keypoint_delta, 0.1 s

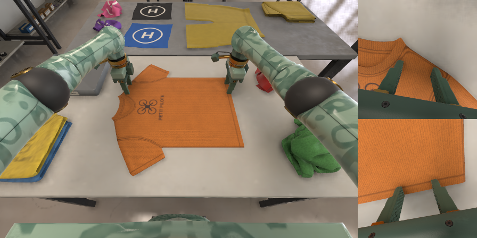R 218 486 500, 0 100 1, 0 -1 100, 49. L -226 489 500, 0 100 -1, -1 1 100, 49. Base. Head 0 56. Camera 513, 0 83 56, 100 0 0

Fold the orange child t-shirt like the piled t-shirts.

R500505501 L500504501 B500500500 E500500
